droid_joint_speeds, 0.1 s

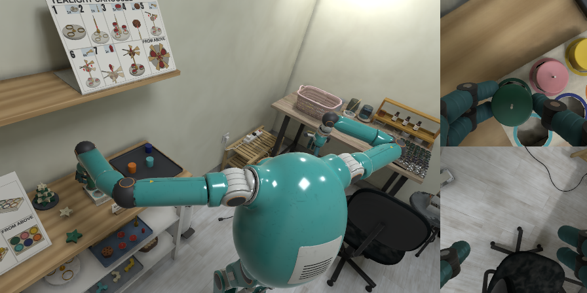R joints 15 93 7 137 91 -95 82, 306 -368 997, 14 -9 -99, 85 -51 16, 84, tips 0 -51 145, 12 50 146, -12 50 146. L joints 23 84 -17 63 -87 65 -116, 444 674 877, 33 0 -94, -10 -99 -3, 30, tips 0 24 145, 12 -22 146, -12 -24 147. Torso joints 476. Base. Camera -515 613 1807, 70 -38 -60, -35 -92 17

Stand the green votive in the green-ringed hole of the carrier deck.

[0.00, 0.00, 0.00, 0.00, 0.00, 0.00, 0.00, 0.34, 0.000, 0.000, 0.000, 0.000, 0.000, 0.000, 0.000, 0.000, 0.000, 0.01, -0.04, -0.02, -0.03, -0.02, -0.03, -0.01, 0.88, 0.000, 0.000, 0.000, 0.000, 0.000, 0.000, 0.000, 0.000, 0.000, 0.000, 0.000, 0.000, 0.00]
